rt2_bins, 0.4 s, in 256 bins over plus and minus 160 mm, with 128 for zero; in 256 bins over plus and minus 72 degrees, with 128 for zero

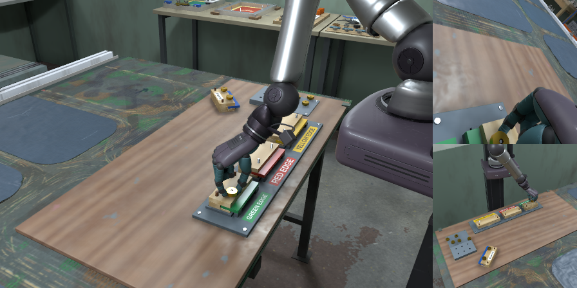R 343 218 59, -1 1 -100, 56 83 1, 11, tips 12 27 124, 16 60 125, 7 45 63, -10 43 55, -22 42 51. Base. Camera -96 808 602, 55 -67 -50, -77 -64 1

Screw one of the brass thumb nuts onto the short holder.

0 129 127 128 128 128 44 255 128 128 128 128 129 129 128 128 128 128 128 128 128 128 128 128 128 128
